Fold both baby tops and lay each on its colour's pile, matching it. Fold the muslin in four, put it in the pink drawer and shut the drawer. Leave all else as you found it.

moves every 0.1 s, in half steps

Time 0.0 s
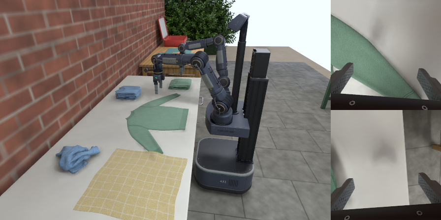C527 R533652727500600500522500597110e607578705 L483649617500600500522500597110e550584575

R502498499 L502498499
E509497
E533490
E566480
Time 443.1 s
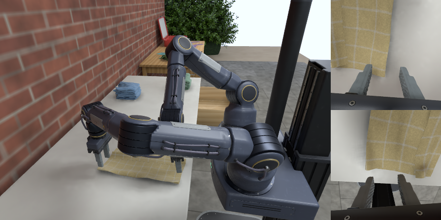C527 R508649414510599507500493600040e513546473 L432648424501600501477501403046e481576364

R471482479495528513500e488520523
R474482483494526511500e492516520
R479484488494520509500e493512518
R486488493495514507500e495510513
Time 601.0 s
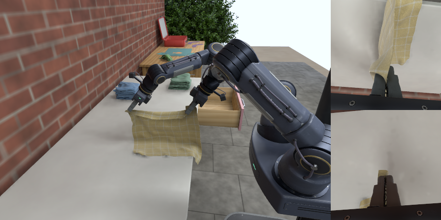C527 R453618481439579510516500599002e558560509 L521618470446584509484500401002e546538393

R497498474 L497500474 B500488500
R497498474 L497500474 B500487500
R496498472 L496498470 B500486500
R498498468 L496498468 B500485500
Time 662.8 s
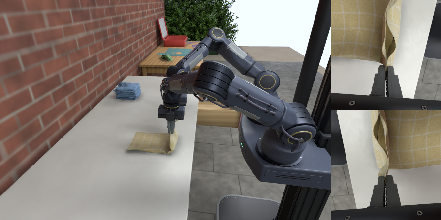C527 R507636490496600499401497516002e562547540 L502637458497600502599504484002e531550389

B515500500
B516500500
R502498500 B516500500
B517500500
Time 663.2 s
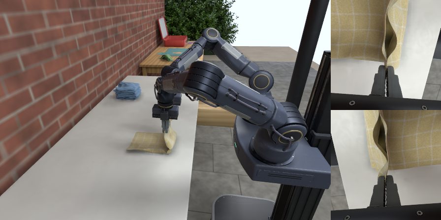C527 R500636491496600499401497516002e555547541 L495637460497600502599504484002e524550390

B517500500
B517500500
B517500500
B516500499
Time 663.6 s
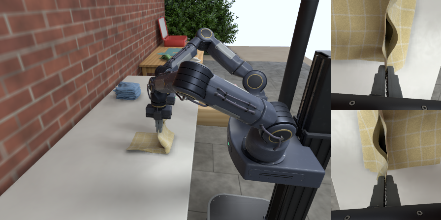C527 R493636492496600499401497516002e548547543 L488637461497600502599503484002e517550392

B516500499
B515500500
B514500500
B514500500
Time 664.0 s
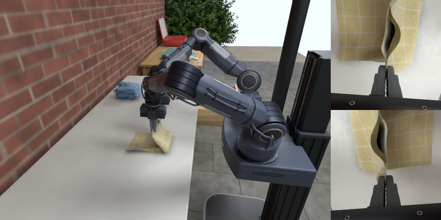C527 R487636494496600499401497516002e542547544 L482637462497600502599503483002e511550393

B513500500
B511500500
B510500500
B509500500
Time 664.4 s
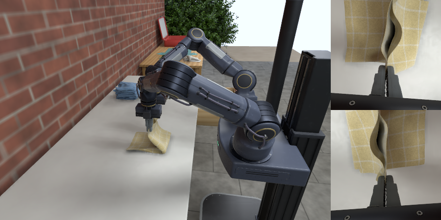C527 R482636494496600499401497516002e537547545 L477637463497600502599503483002e506550394

B508500500
B506500500
B504500500
hold
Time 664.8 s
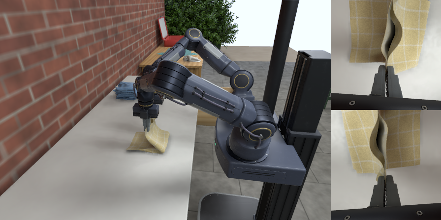C527 R479636495496600499401497516002e535547545 L474637464497600502599503483002e503550395

hold
hold
hold
R496504501500500498500 L496502501500500498500
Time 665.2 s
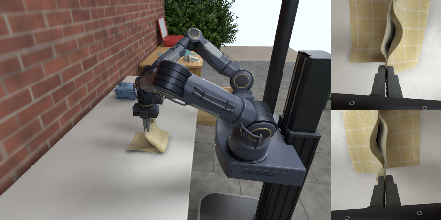C527 R479636495496600499401497516002e535547545 L474637464497600502599504483002e503550395

R492508502499500494500 L492508502499500494500
R486514503498500490500 L486512503498500490500
R482516504498500488500 L482514504498500488500
R482518504499500486500 L480516504497500486500
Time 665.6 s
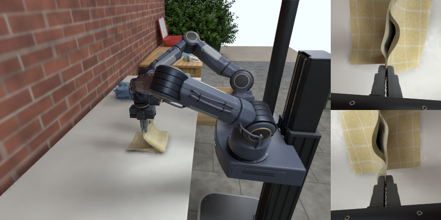C527 R476639496503600497401503516002e531552545 L471639464503600501599497483002e500555397

R482520504499500486500 L482518504499500486500
R482520504498500488500 L482518504500500488500
R482520504498500488500 L482518502498500488500
R482518504498500488500 L484518503497500486500
